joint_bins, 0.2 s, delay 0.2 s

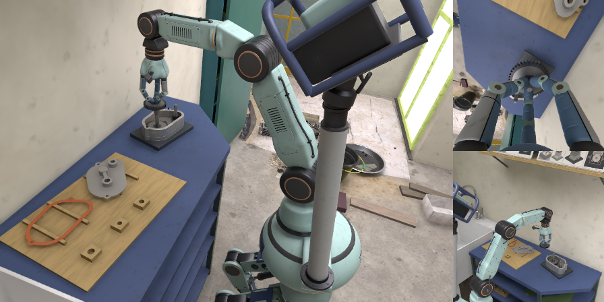R joints 17 17 67 3 85 2, 501 -144 1071, 1 -1 -100, 95 -32 1, 4, tips 0 -8 146, 9 6 146, -10 6 147. Torso joints 153. Base. Camera 86 788 1607, 12 -80 -59, -97 -23 11

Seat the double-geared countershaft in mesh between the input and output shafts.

139 141 113 128 130 128 38 128 128 128 128 128 128 128 128 128 128 128 128 128
